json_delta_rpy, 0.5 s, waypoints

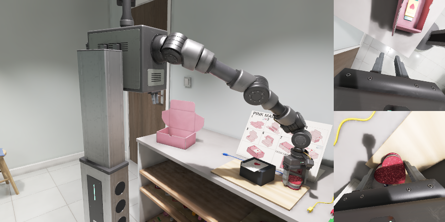R 362 -741 30, 0 0 -100, -68 73 0, 82. L 570 230 257, 2 -17 -98, -100 -4 -1, 30. Base. Camera -691 -746 542, 80 55 -22, 57 -82 2

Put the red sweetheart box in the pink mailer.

{"right": {"position": {"x": -0.3, "y": 0.2, "z": 0.5}, "rotation": {"roll": -0.3, "pitch": -0.2, "yaw": 0.3}, "grip": 0.67}, "left": {"position": {"x": 0.4, "y": 0.1, "z": 0.5}}}
